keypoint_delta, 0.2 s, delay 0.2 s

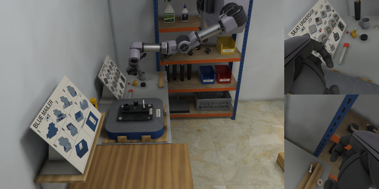R 114 978 2156, -14 99 -1, 3 1 100, 21, tips 15 22 108, 23 71 109, 5 44 74, -11 40 66, -27 37 59. L -89 804 1568, 31 94 12, 62 -10 -78, 20, tips 16 -22 108, 23 -71 110, 5 -43 74, -11 -40 66, -27 -38 60. Base. Camera 1143, -4 52 85, 100 7 0

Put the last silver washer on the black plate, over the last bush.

R532575527490499498502500506t500500500i500500500m500500499r500500499l500500500 L500500500503499495497500502t500500500i500501500m500500500r500500499l500501499
